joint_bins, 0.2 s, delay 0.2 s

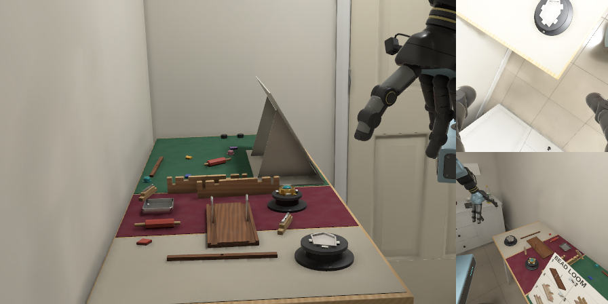R joints -61 11 20 115 -28 46 -129, 244 567 268, 30 15 -94, -63 -71 -32, 141, tips 0 -83 176, 30 124 157, 0 80 179, -30 124 157. Torso joints 488. Base. Camera 225 1454 468, 33 -91 -25, -94 -33 -4

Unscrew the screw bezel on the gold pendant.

134 120 120 144 134 105 163 190 128 130 128 128 128 128 128 123 128 128 128 128 128 128 128 128
